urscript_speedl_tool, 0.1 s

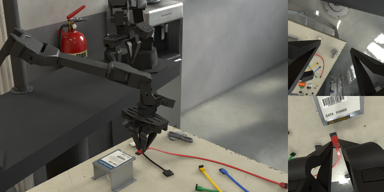R -12 656 1114, -4 100 -3, -72 -1 70, 13. L -67 492 1371, 6 100 0, 59 -4 81, 66. Camera 727, -1 41 91, 100 1 0

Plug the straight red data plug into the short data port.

speedl(in_tool([0.008, 0.013, 0.000, -0.15, -0.04, -0.03]), a=5) # right
rq_move(243) # right
speedl(in_tool([0.000, 0.000, 0.000, 0.00, 0.00, 0.00]), a=5) # left
rq_move(0) # left
